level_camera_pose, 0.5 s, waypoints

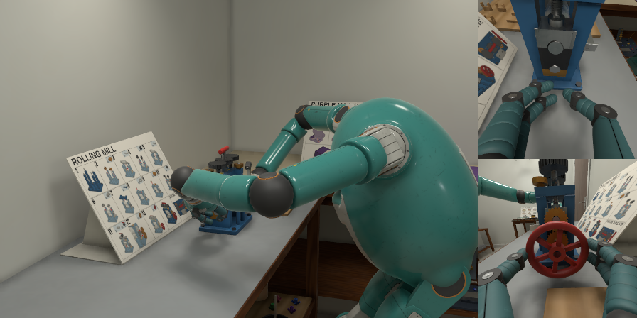R -4 508 1768, -32 -2 -95, -95 0 32, 87, tips 0 -53 146, 12 51 147, -12 51 147. L -76 510 1537, 25 65 72, 94 -1 -33, 10, tips 0 17 146, 12 -14 147, -12 -7 147. Base. Camera 1369, 0 22 98, 100 1 0
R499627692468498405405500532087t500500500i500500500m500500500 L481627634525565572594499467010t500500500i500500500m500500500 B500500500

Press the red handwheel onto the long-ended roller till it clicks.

R499627691468498405405500532072t500539493i500469496m500470496 L481627634525565572594500467000t500491500i500510499m500503500
